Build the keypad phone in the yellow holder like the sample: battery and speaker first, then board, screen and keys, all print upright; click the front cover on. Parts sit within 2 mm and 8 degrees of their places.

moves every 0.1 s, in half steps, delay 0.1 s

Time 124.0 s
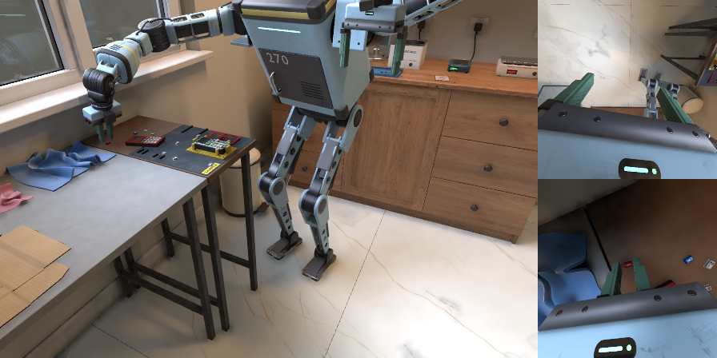C531 R352626533479597514557500582022e394551594 L551552447501600500425501566110e621502478

hold
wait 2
R500506500500498500500
R499514502500496500500
R499514502
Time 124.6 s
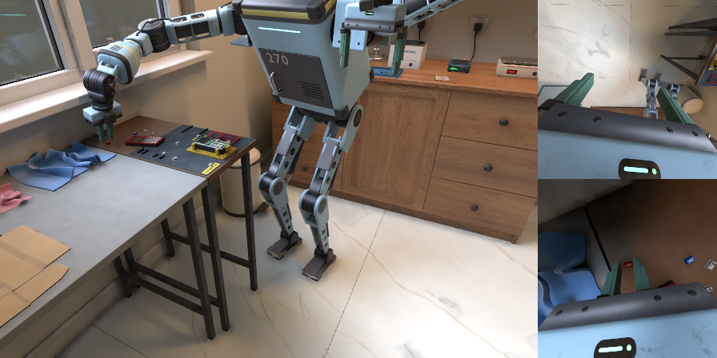C531 R353627533479597514557501582022e394551594 L551552447501600500425501566110e621502478

R498510500
hold
R500502500
hold
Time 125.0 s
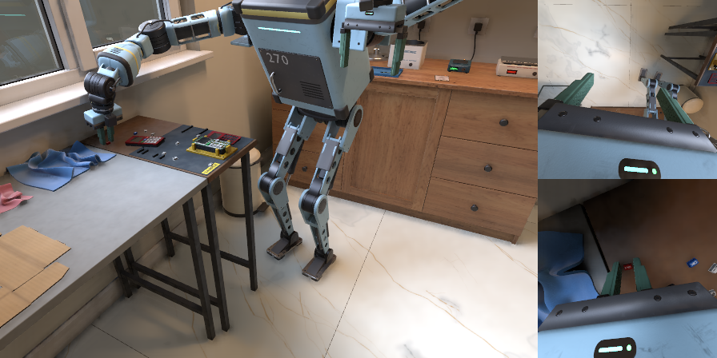C531 R352628534479597514556500583022e394553593 L551552447501600500425501566110e621502478

hold
R500500500500500500497
R500500500500500500496
hold
R500500500500500500497
hold
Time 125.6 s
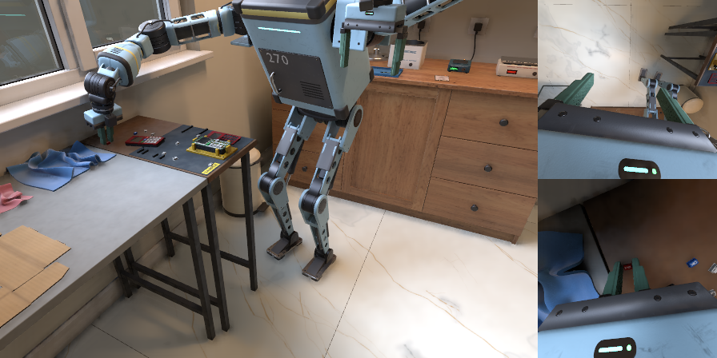C531 R352628534479597514556500583018e394553593 L551552447501600500425501566110e621502478

R500500500500500500497
hold
hold
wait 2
R502486500
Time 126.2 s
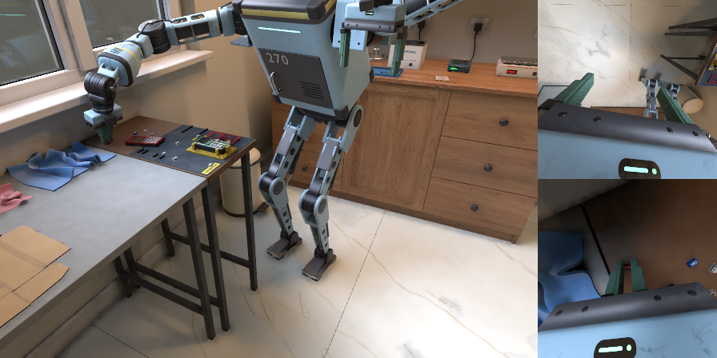C531 R352628534479597514556500583013e394553593 L551552447501600500425501566110e621502478

R510472498
R539462492
R571464488e494470518
R597462482500498500500
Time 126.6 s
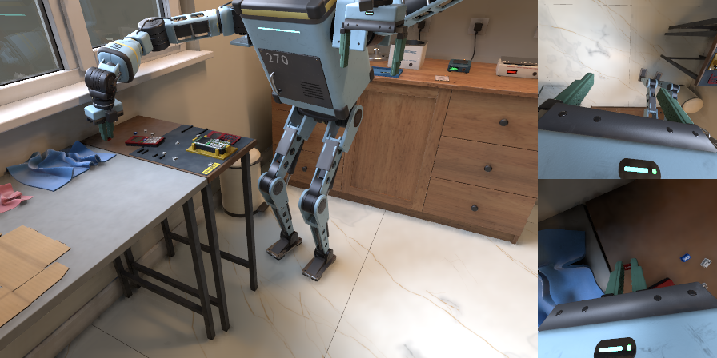C531 R356624533478597514556501583013e393550595 L551552447501600500425501566110e621502478

R611462481500496498500
R619468481
R623476480502496500500
R624488477502496500500
